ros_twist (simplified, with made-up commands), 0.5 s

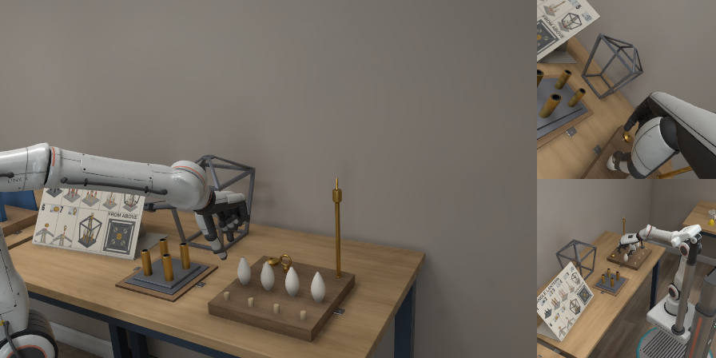R 580 -33 111, 25 -3 -97, 85 49 21, 30, tips 22 31 176, 22 102 178, 9 62 104, -14 56 91, -30 54 82. Base. Camera -231 -965 680, 69 65 -31, 67 -74 -6

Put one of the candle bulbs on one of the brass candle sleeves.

twist: {linear: {x: 0.036, y: -0.068, z: -0.050}, angular: {x: 0.09, y: 0.45, z: -0.20}}
gripper: {position: 0.030}
thumb: {thumb_x: 0.000, thumb_y: 0.000, thumb_z: 0.000}
index: {index_x: 0.000, index_y: 0.000, index_z: 0.000}
middle: {middle_x: 0.000, middle_y: -0.001, middle_z: 0.003}
ring: {ring_x: 0.000, ring_y: 0.002, ring_z: 0.003}
little: {little_x: -0.002, little_y: 0.003, little_z: 0.004}
cmd_vel: {linear: {x: 0.000, y: 0.000}, angular: {z: 0.000}}
